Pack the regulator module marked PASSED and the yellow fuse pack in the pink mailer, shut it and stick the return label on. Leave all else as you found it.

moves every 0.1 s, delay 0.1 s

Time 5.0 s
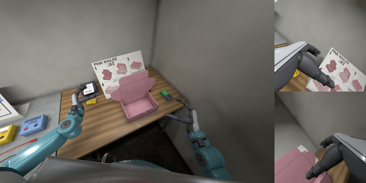C548 R547603316426512567565488575093t515493624i521600625m504601625e577608196 L431600341550512585586505449093t515508624i521400625m504399625e385592232 E506548

R513520541481482503500t500501500i500499500 L485474475503514522500t500488500i500511500m500512500e466438483
R514521542479484498500t500509501i500494501m500498500 L487474476504514522500t500489500i500510500m500511500e484454471
R514521543478488492500t500502500i500498500 L486474476504514523500t500490500i500506500m500504500e500472455
R515521543478492486500t500510501i500495501m500497500 L484473475504513523500t500499500i500501500m500501500e514488445
R512520541480497482500t500498499i500502499m500499500 L484475476505514524500t500495500i500503500m500502500e524504447
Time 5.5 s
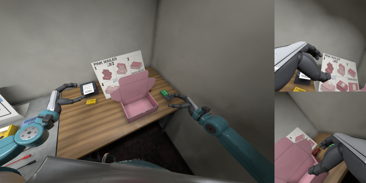C548 R552614336411528536541518589076t515502625i521593626m504594625e613595230 L424587328562531572561539431059t515490624i521416626m504416625e372566218 E506548

R511517540482502479500i500501499 L486478479505514524500t501484498i500512499m500508499e534526456
R508517537485508477500 L489486484503513524500t500499500i500501500m500501500e537543473
R507516535489512477500t500498500 L494491488503514523500m500500501e528540492
R506515531492515477500 L499497494503515523500m500498500
R505514529495518478500 L503502498504515523500
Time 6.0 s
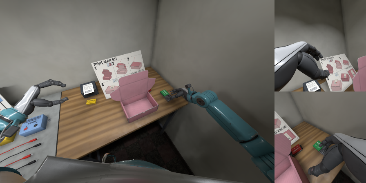C548 R558625356430567526556527579078t515500624i521593625m504593625e607593257 L417578318559554560520562424050t516484624i521420626m504418625e387577200 E506548

R504514527498520479500 L506508504504514524500t500502500
R503513524500520481500 L509513508503514524500
R502511519501517484500 L513520513503514524500
R501508514501513488500 L516525517503514523500e478488532
R500505508501507493500 L518527520503514523500
